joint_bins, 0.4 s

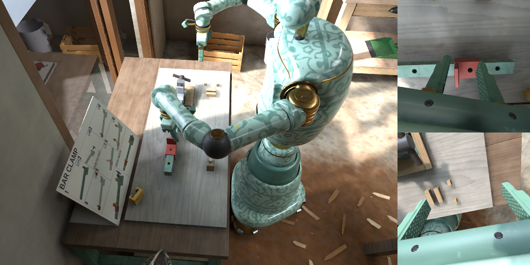R joints 86 64 -78 117 -132 116 15, 421 -297 196, 1 0 -100, -1 -100 0, 110. L joints 95 37 -95 90 -120 114 1, 478 202 165, -21 3 -98, 24 97 -2, 40. Torso joints 355. Base. Camera 340 975 1171, 5 -62 -79, -100 -8 0

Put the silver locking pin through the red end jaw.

128 128 128 128 128 128 128 254 123 173 118 211 111 96 90 92 128 128 128 128
